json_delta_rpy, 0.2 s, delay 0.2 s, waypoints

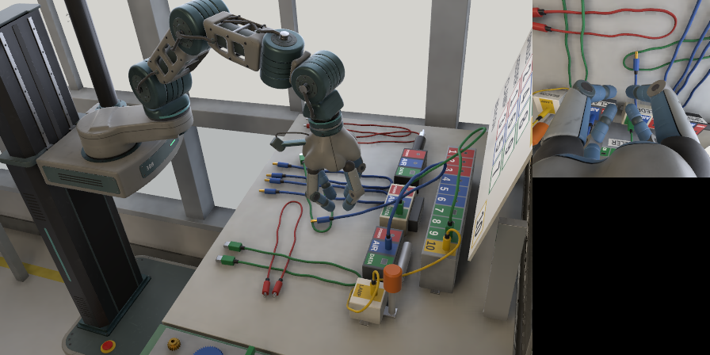R 692 -106 960, 9 2 -100, 53 84 6, 28, tips 0 -24 157, 24 0 158, 0 24 158, -24 0 158. Base. Camera 953 -899 1634, -37 72 -59, 92 38 -12

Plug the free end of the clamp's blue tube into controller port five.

{"arm": {"position": {"x": -29.4, "y": 24.1, "z": -50.2}, "rotation": {"roll": -1.0, "pitch": 5.2, "yaw": 1.3}, "thumb": {"thumb_x": 0.0, "thumb_y": -0.2, "thumb_z": 0.1}, "index": {"index_x": 0.3, "index_y": 0.0, "index_z": 0.1}, "middle": {"middle_x": 0.0, "middle_y": 0.3, "middle_z": 0.1}, "ring": {"ring_x": -0.3, "ring_y": 0.0, "ring_z": 0.1}}, "base": {"forward": 0.3, "left": 0.0, "turn_left": 0.0}}
